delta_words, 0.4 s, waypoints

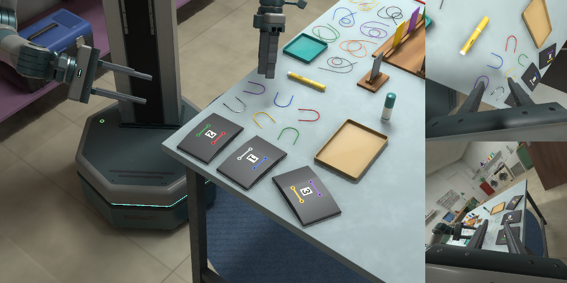R -172 933 1100, 95 32 -2, -26 75 -61, 46. L 141 1085 1348, -7 86 -50, 21 -48 -85, 67. Camera 1159, -1 71 70, 100 1 0

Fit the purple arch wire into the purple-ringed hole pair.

R right 44 down 4 near 3 tipaway 11 cw 1 tipleft 2 close 13 L left 13 down 19 away 7 tipaway 11 cw 12 tipright 11
